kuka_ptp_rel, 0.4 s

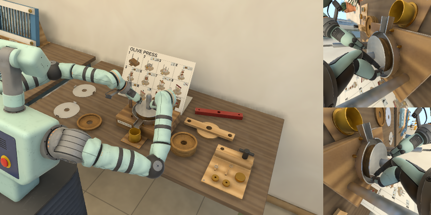R joints 42 56 1 101 105 -96 -45, 590 -323 904, 58 -15 -80, 8 99 -13, 0, tips 13 35 103, 14 44 104, 6 38 53. L joints 106 14 -75 68 82 -59 -4, 595 -189 903, 59 10 -80, 1 99 14, 0, tips 14 -34 103, 14 -43 103, 5 -38 53. Torso joints 153. Base. Camera -312 -760 1720, 71 34 -62, 46 -88 5

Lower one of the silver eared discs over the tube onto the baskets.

R: PTP_REL {A1 -0.15, A2 -0.23, A3 -0.02, A4 -0.20, A5 -0.26, A6 0.20, A7 -0.36}
L: PTP_REL {A1 -0.14, A2 -0.10, A3 -0.03, A4 -0.29, A5 -0.04, A6 0.17, A7 -0.30}
